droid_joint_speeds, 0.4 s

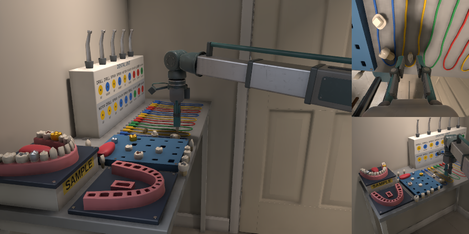R joints 26 94 151 161 0 -94 -34, 740 -342 902, 0 0 -100, 14 -99 0, 26. Torso joints 584. Base. Camera 538 674 1241, 19 -94 -30, -98 -20 -1

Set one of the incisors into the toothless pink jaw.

[0.00, -0.03, -0.001, -0.001, 0.00, 0.03, 0.00, 0.73, 0.000, 0.000, 0.000, 0.000]
